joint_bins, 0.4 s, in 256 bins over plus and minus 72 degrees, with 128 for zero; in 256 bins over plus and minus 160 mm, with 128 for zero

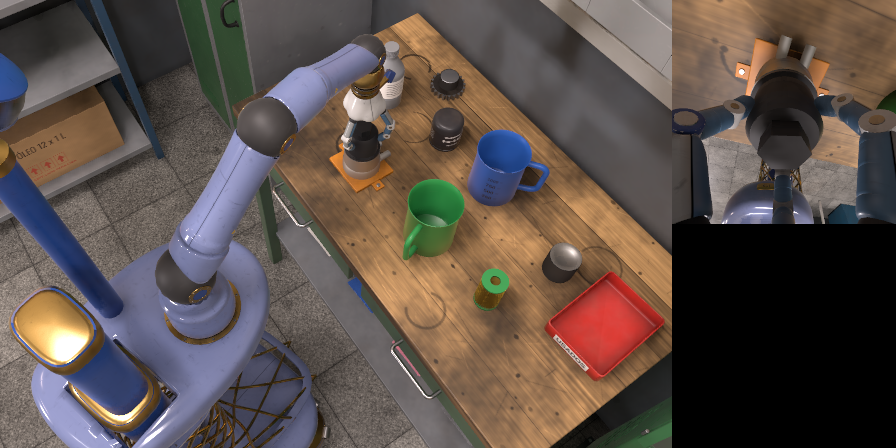R joints 15 34 20 82 -13 66 126, 583 -13 1008, 0 -1 -100, -49 -87 1, 63, tips 0 -38 146, 34 20 146, -37 19 146. Torso joints 538. Base. Camera -153 -541 2178, 38 32 -87, 63 -77 0

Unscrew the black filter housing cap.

139 131 145 128 117 130 53 87 128 128 128 128 128 128 128 128 128 128 128 128 128
